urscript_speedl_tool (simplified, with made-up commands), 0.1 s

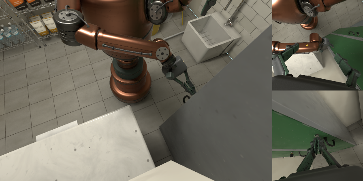R 259 605 247, 65 58 -50, -75 58 -31, 3. L 109 258 363, 0 100 0, 92 0 -39, 138. Camera 777, -2 92 38, 100 2 0

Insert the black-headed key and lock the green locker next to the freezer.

right: speedl(in_tool([-0.003, 0.017, 0.003, 0.49, 0.01, 0.48]), a=5)
right: rq_move(254)
left: speedl(in_tool([0.000, 0.000, 0.000, 0.00, 0.00, 0.00]), a=5)
left: rq_move(0)
